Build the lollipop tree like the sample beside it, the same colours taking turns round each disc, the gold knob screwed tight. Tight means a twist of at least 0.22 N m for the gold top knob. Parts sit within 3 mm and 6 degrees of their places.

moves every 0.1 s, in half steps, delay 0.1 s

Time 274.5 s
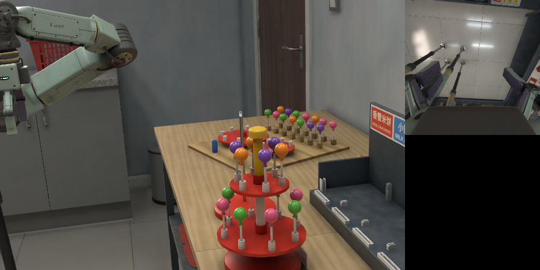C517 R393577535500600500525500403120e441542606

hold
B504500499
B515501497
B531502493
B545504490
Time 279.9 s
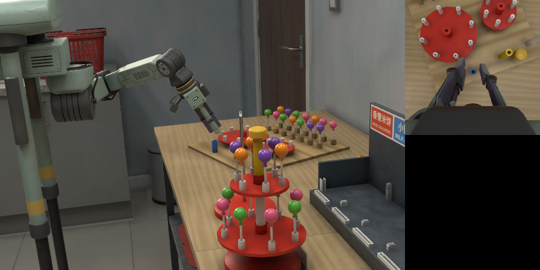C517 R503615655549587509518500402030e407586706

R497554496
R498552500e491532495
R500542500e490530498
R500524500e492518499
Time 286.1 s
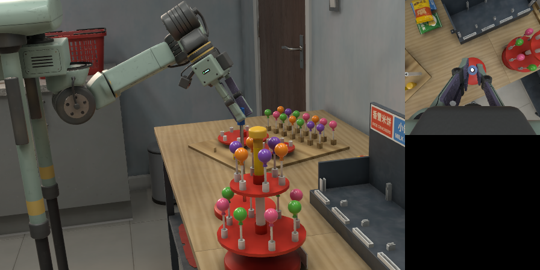C517 R519579545550586487475500403016e485548640

R500566500
R500566500e511536506
R500564500
R500566500
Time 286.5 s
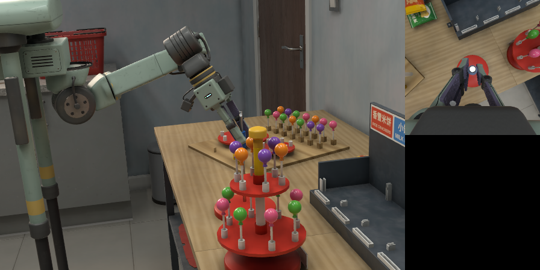C517 R519593545549586487475500403016e487554642

R500568500
R498566500
R500564500
R500564500
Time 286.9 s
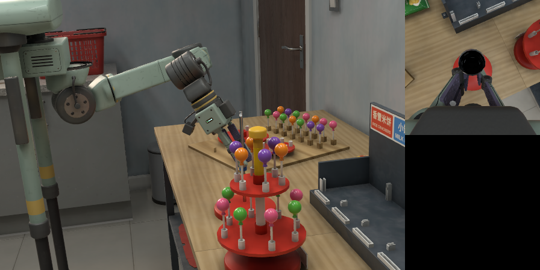C517 R519606545549586487475500403016e489561643

R500564500
R498562500e506536499
R498556500
R500546500
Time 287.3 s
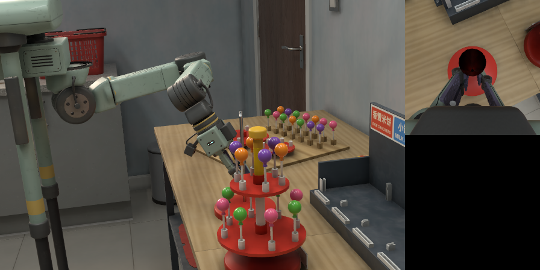C517 R519619545549586487475500403016e490567644

R500530500
R500512500
hold
hold
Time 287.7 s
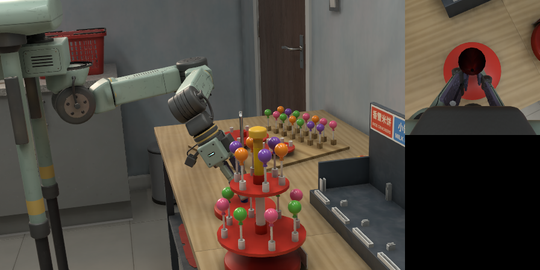C517 R519626545549586487475500403016e491571644

R500500500500500500520
hold
hold
hold
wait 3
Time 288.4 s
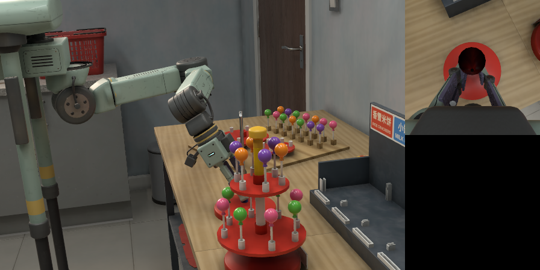C517 R519626545549586487475500403029e491571644

hold
R494490503
R484472504
R473454508
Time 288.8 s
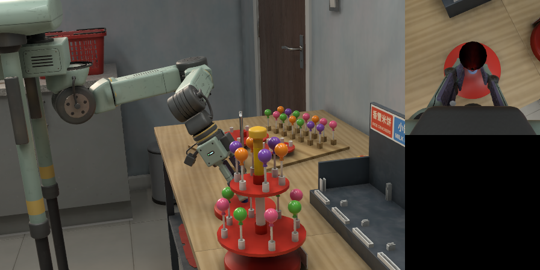C517 R518624546549586487475500403036e490570644

R467442511500498500500
R470440529500496500500
R476442556500494502500e477476546
R486450583500490502500e466484570
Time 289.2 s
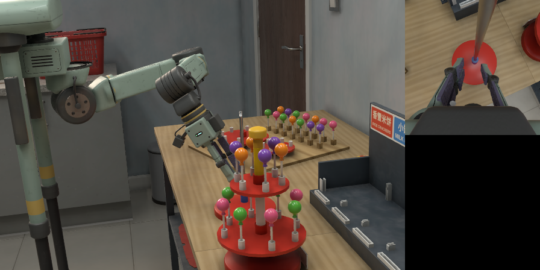C517 R513614549550586488476500403036e488564646

R495460600500488500500e456492584
R502470607502488500500e449498591
R507478610502488502500
R511482614500486502500
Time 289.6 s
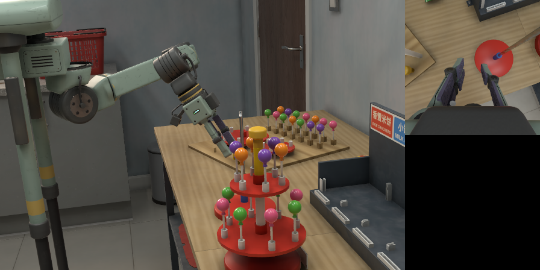C517 R511604571550586492484500401036e480562663

R511486610500486500500
R513488611500486500500
R515490611502488502500e426520574
R515490613502488502500e425528568
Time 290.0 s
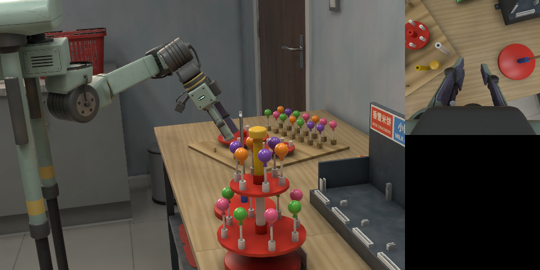C517 R513601594550586496494499400036e465564681

R517492611502486500500
R517496613500486500500
R517498611500486500500
R517498611500486500500
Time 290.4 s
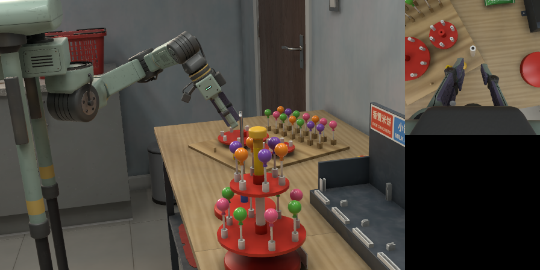C517 R516600615550586501502500400036e449569694

R517500611502486500500
R519502610502488500500e439524526
R519504612500488500500e443526521
R519506612500486500500e448520516
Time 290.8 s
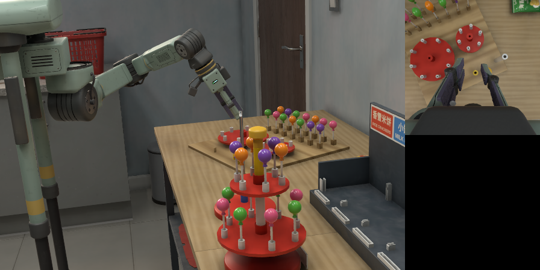C517 R521600641550587506512500401036e434574701

R519508608502486500500e455518513
R519512610502486500500
R519518610500488500500
R517528595500490500500
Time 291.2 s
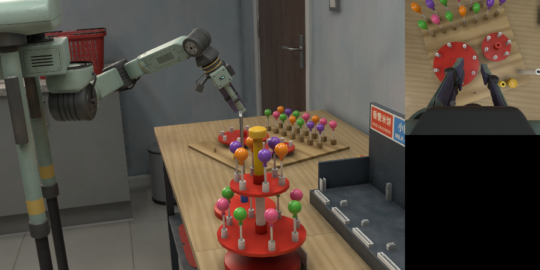C517 R524602664549587510521500402036e424578704

R513536575502490500500
R508540541
R503542518
R500530502
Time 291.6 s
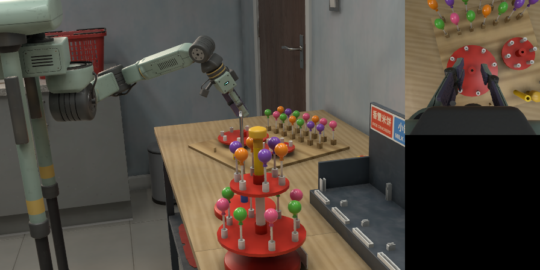C517 R527610678548587513526500404036e419583705

R500514498
R500504498
hold
hold
R500514500
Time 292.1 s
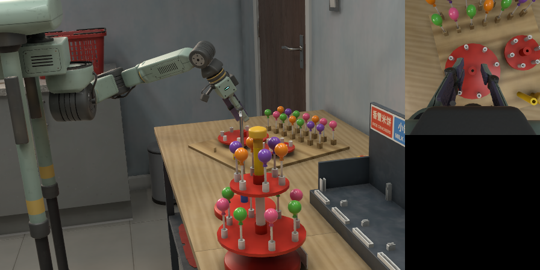C517 R527613678548587513526500404036e418585705

R502530500e502524498
R502542500498500500500
R500544500
R500540500
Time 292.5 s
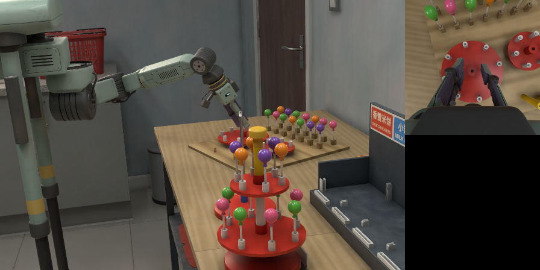C517 R527619678548587513526500404036e418589705

R500532500
R500518500
hold
hold
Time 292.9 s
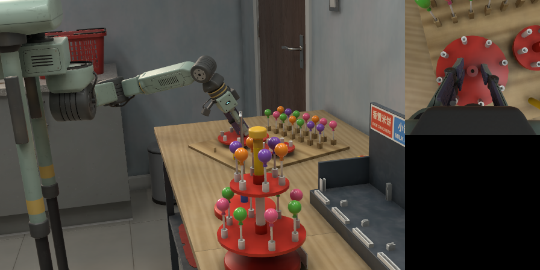C517 R527625678548587513526500404036e417592705

R500500500500500500464
hold
hold
hold
hold
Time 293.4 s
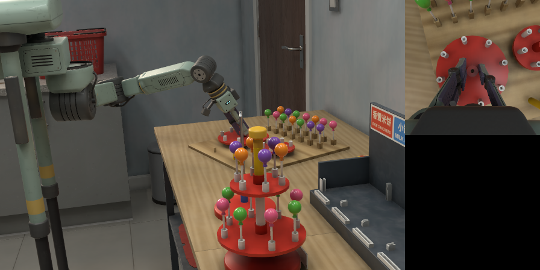C517 R527625678548587513526500404023e417592705

hold
hold
hold
R500488498
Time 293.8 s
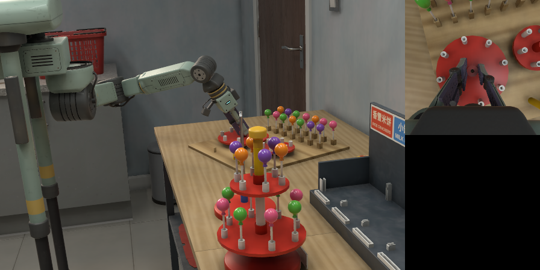C517 R527625678548587513526500404023e417592705

R499466496
R499440480500502500500
R497424456500504500500
R496420432500508500500e538454494
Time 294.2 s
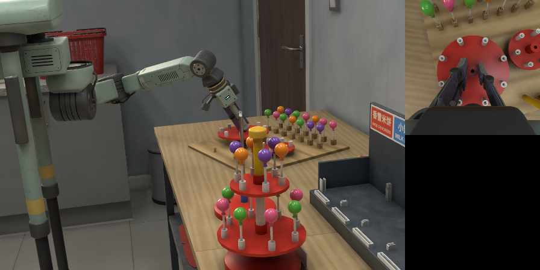C517 R527619676548587512526499403022e418588705

R495424416500510500500e546454495
R496430408500510500500e551454488
R495436404500512500500e554454484
R495438404500512500500e554454482
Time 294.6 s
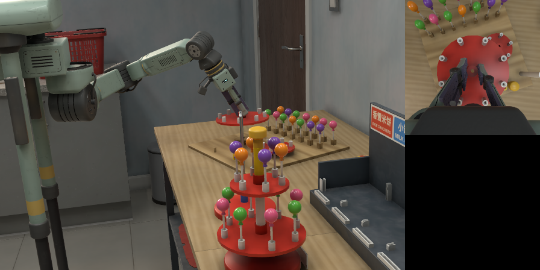C517 R526603659549587510520500402022e427578704

R493442400500512500500e557456477
R495444400500512500500
R494448398500512500500
R494448398498512500500
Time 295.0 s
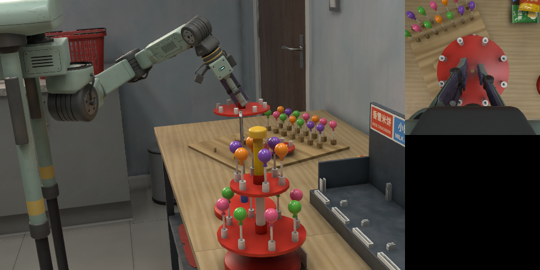C517 R525590639549587506512500401022e439568699

R494450396498512500500
R494452398500512500500
R496452393500512498500
R494452394500512498500e562458440
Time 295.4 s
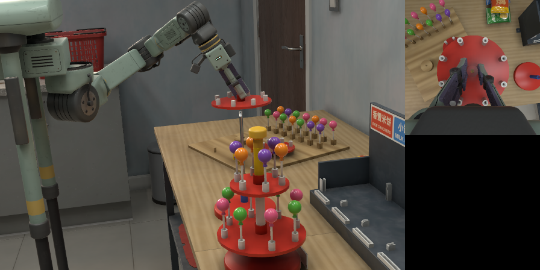C517 R524580617549587502503500400022e452557690

R494454392500512500500
R494456396500512500500
R494456392498514500500
R494458392498514498500
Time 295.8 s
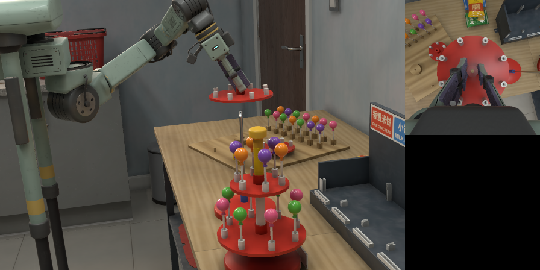C517 R522570594549587498495501400022e464547676

R494462392500512498500
R494464392500512500500
R495466391498512500500e539476413
R494472394498512498500e549502408
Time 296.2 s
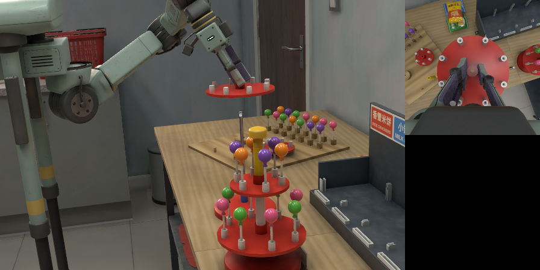C517 R521562571549587493485501401022e473538658

R494478392500514498500e544504404
R494494408500512500500e529500423
R497512438
R499530470498504498500
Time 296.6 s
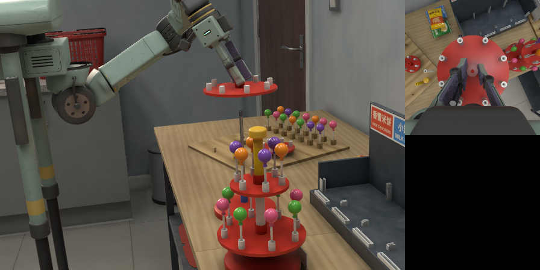C517 R520558549548587489477500403022e481538639

R500540490
R500532500
R498516500
hold
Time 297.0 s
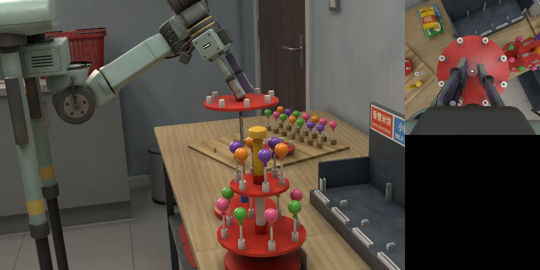C517 R520565545548587487475500403022e483540638

hold
hold
R500502502502500500500
R500508502504500501500
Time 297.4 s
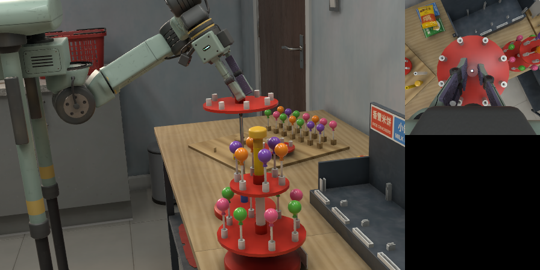C517 R519565545548587487475500403022e483541638

R500510500504500501500
R500510500504500501500
R500512502
R500512502
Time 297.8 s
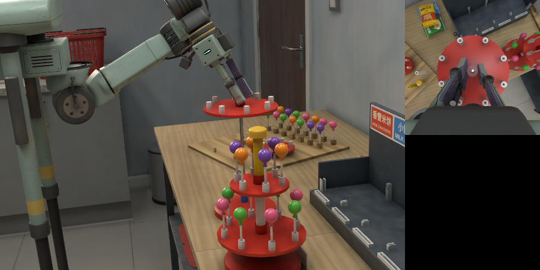C517 R520567545547588490475502403022e483541637

R500508500
hold
R500500500
hold
R500502500
R500518500
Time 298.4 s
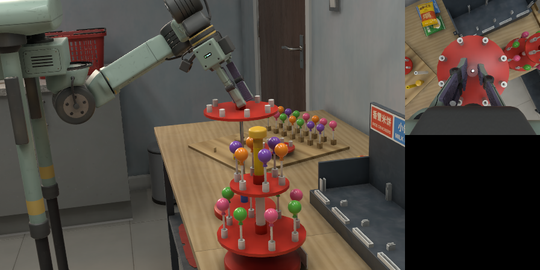C517 R520569545547588490475503403022e483541638

R500538500500500498500
R500554500
R500560500
R500582500
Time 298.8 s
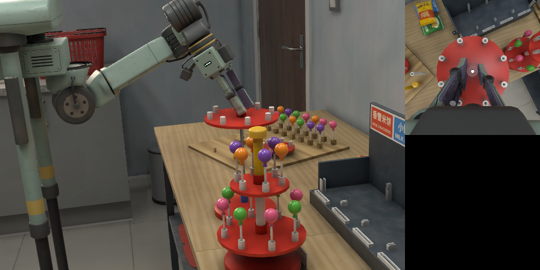C517 R520573545549586489475502403022e484543639

R506506497500500502500
hold
hold
hold
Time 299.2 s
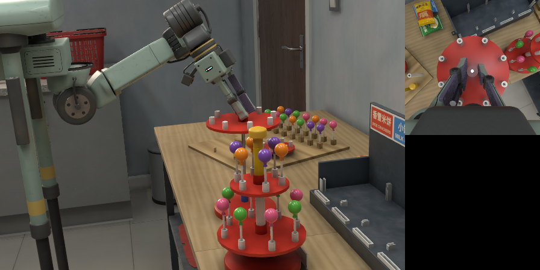C517 R521576545550586489475502403022e484543639

R504502499
hold
R504502499
R504510499500500498500
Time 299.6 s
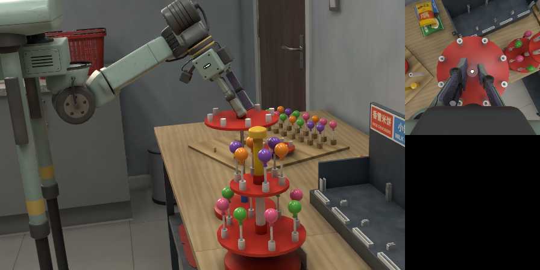C517 R520574545550586489475502403022e484543640

R504516499
R504516499
R504512499
hold
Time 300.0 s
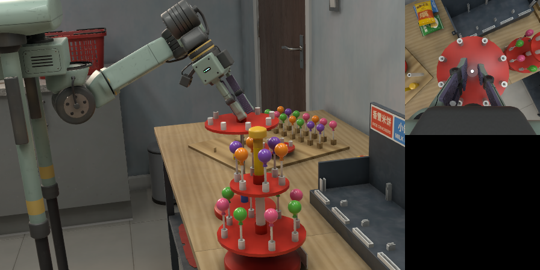C517 R520576545550586489475502403022e484544640

hold
R504518499500500500500
R504536497500500502500
R504550497e512528502
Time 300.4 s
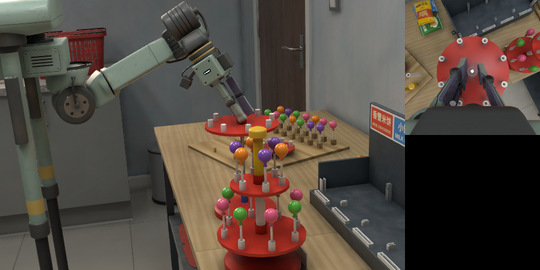C517 R520578545550586489475502403022e484544640

R504550499
R504554499
R504554499
R504554497
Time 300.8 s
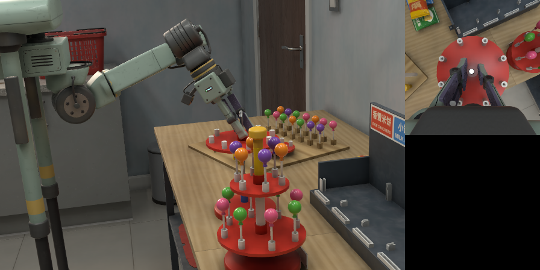C517 R520589545549586489475502403022e486550641

R504552497
R504552497
R504552499
R504552499
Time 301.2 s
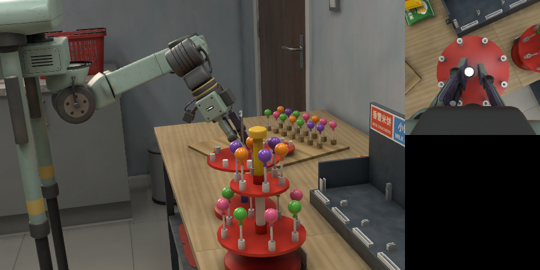C517 R520600545550586489475502403022e487554642

R504554499
R504550497
R504548497
R504536497
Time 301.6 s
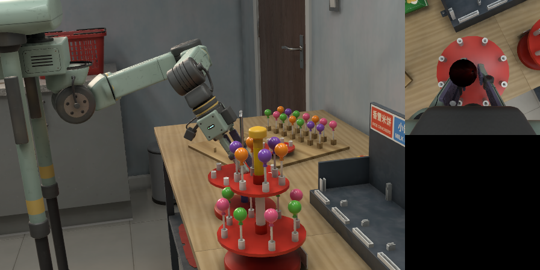C517 R520610545550586489475502403022e489558642

R504524499e504520501
R504512499
hold
hold
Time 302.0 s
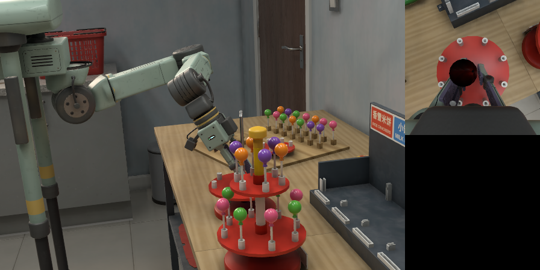C517 R520615545549586489475502403022e489562642

R504506497500500500510
hold
hold
hold
